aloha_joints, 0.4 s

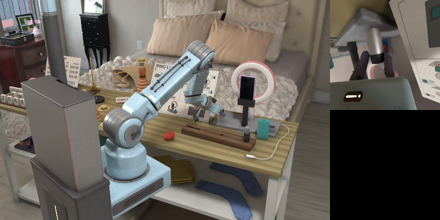R joints 7 59 32 101 -146 57 119, 712 97 64, 77 -18 -62, 23 97 0, 37. Torso joints 481. Base. Camera -589 -909 827, 62 66 -42, 72 -69 -2
[0.117, 1.032, 0.550, 1.767, -2.554, 0.990, 2.073, 0.52, 0.481, 0.000, 0.000, 0.000]

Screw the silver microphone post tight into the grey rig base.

[0.010, 1.060, 0.515, 1.628, -2.282, 1.177, 2.002, 0.00, 0.481, 0.000, 0.000, 0.000]
